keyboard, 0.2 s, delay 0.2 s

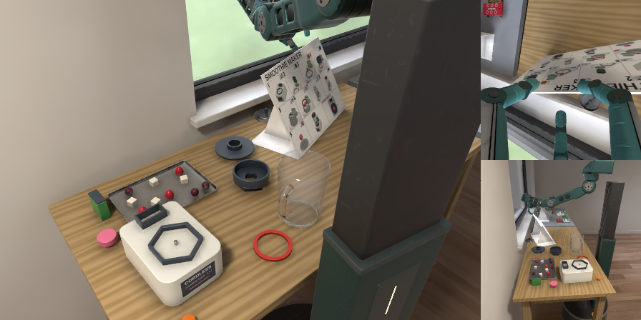R 177 434 1277, 47 88 6, -83 46 -30, 63, tips 0 -47 153, 32 19 153, -31 18 152. Base. Camera 742, -1 59 81, 100 2 0

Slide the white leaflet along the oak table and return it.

> a5 f6 s1 k2 q4 l3 x24 thumb 0 3 -2 index -11 -7 -4 middle 11 -7 -4
